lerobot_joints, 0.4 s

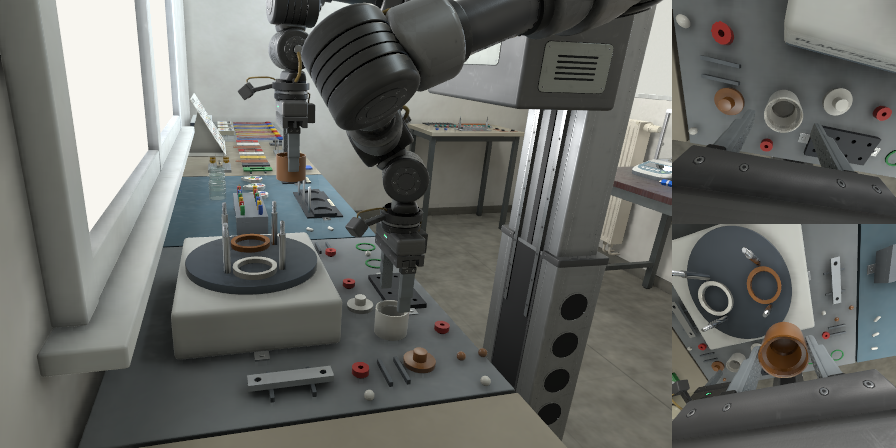R joints 99 11 -110 111 -70 2 8, 445 -81 263, 0 1 -100, 2 -100 -1, 59. L joints 72 14 -124 122 -65 -35 18, 289 142 78, 0 0 -100, 3 -100 0, 78. Torso joints 894. Base. Camera 554 829 454, -21 -92 -33, -98 21 4
{"right_j1.pos": 98.8, "right_j2.pos": 11.0, "right_j3.pos": -109.7, "right_j4.pos": 111.1, "right_j5.pos": -69.7, "right_j6.pos": 1.9, "right_j7.pos": 7.5, "right_grip.pos": 53, "left_j1.pos": 72.0, "left_j2.pos": 13.6, "left_j3.pos": -124.2, "left_j4.pos": 122.4, "left_j5.pos": -65.2, "left_j6.pos": -34.8, "left_j7.pos": 17.8, "left_grip.pos": 71, "t1.pos": 894.0, "forward.pos": 0.0, "left.pos": 0.0, "turn_left.pos": 0.0}

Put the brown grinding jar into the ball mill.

{"right_j1.pos": 97.9, "right_j2.pos": 5.6, "right_j3.pos": -112.9, "right_j4.pos": 92.0, "right_j5.pos": -67.4, "right_j6.pos": 6.9, "right_j7.pos": -5.1, "right_grip.pos": 36, "left_j1.pos": 72.0, "left_j2.pos": 13.6, "left_j3.pos": -124.2, "left_j4.pos": 122.4, "left_j5.pos": -65.3, "left_j6.pos": -34.8, "left_j7.pos": 17.9, "left_grip.pos": 71, "t1.pos": 893.8, "forward.pos": 0.2, "left.pos": 0.0, "turn_left.pos": 0.0}
